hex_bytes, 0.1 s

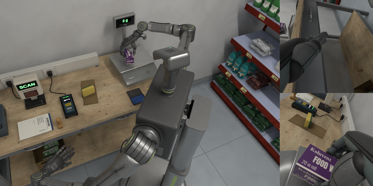R -33 1145 1378, 1 99 -15, -97 -3 -25, 54, tips 19 17 148, 25 89 149, 4 89 149, -15 88 145, -33 88 130. L -478 1451 637, -36 72 59, -79 10 -60, 36, tips 66 -123 89, 32 -171 115, 5 -183 121, -21 -173 116, -47 -146 102. Camera 2230, 4 76 65, 100 -5 0

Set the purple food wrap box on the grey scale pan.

79C7BB8498117F681DA8D800800800800800800800800800800800800800800800800800800800800800AFF800800800800800800800800800800800800800800800
